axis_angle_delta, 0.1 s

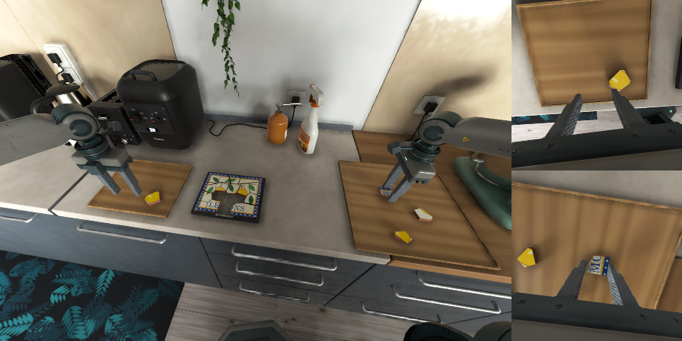R 506 -512 42, 0 0 -100, 97 -26 0, 46. L 578 368 73, 0 0 -100, -18 -98 0, 63. Base. Head -6 46. Camera 135 -9 587, 69 -7 -72, -10 -99 0

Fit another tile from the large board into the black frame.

right position: 0.1 4.1 2.5; rotation: 0.00 0.00 1.00 12.7; gripper: 3.6
left position: 0.0 0.0 0.0; rotation: -0.97 0.23 -0.02 0.1
base: 0.0 0.0 0.0
head: 0.1 0.0
